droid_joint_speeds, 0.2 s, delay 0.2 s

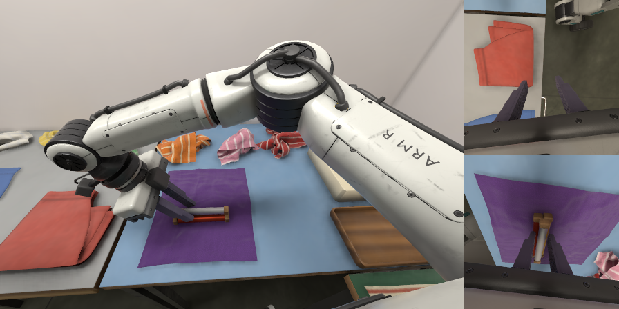R joints 105 -15 -109 73 108 -100 6, 393 28 38, -1 -44 -90, 97 -22 10, 26. L joints 129 82 -101 117 -72 111 -53, 331 389 168, 0 0 -100, -100 1 0, 60. Torso joints 210. Base. Head -15 42. Camera 151 -22 426, 72 -19 -67, -26 -97 0

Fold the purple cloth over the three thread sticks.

[0.07, -0.01, 0.08, -0.03, 0.04, -0.09, -0.02, 0.78, 0.00, 0.00, 0.00, 0.00, 0.00, 0.00, 0.00, 0.78, 0.000, 0.000, 0.000, 0.00, 0.00, 0.00]
